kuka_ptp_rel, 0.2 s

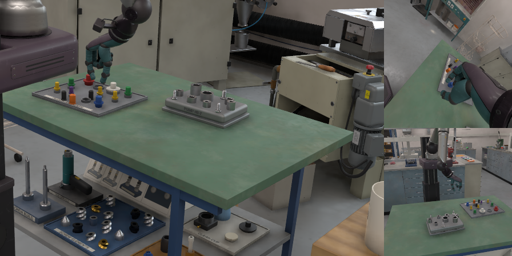R joints -6 49 -15 113 -101 -50 27, 437 79 130, -1 3 -100, 17 99 2, 13, tips 15 27 124, 15 66 125, 6 44 75, -10 41 66, -22 39 60. Torso joints 876. Base. Camera -863 -917 621, 82 44 -36, 49 -87 7

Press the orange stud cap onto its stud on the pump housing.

PTP_REL {A1 -4.28, A2 4.05, A3 1.44, A4 -7.26, A5 -3.43, A6 -0.47, A7 3.45}
GRIP(13.4)
